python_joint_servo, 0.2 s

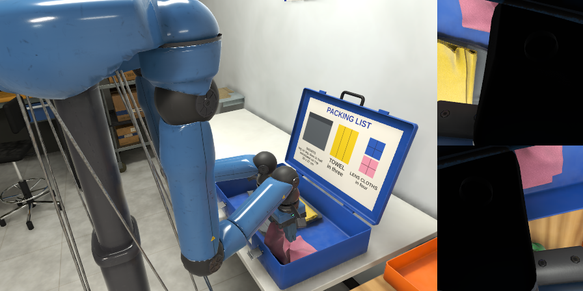R joints -23 -7 112 -3 -99 -70, 389 -96 161, 12 0 -99, 99 5 12, 2. L joints -37 -2 106 -4 -99 -51, 383 13 160, 12 1 -99, -99 -5 -12, 2. Torso joints 836. Base. Camera -39 -725 850, 29 86 -43, 93 -35 -7
right.servo_j([-0.400, -0.128, 1.961, -0.045, -1.724, -1.230])
right.gripper.move(0.002)
left.servo_j([-0.637, -0.028, 1.856, -0.078, -1.737, -0.896])
left.gripper.move(0.002)
torso.move(0.836)
base.move(0.000, 0.000, 0.000)

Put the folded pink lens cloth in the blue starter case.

right.servo_j([-0.387, -0.102, 1.914, -0.040, -1.710, -1.242])
right.gripper.move(0.004)
left.servo_j([-0.616, -0.003, 1.807, -0.071, -1.718, -0.913])
left.gripper.move(0.003)
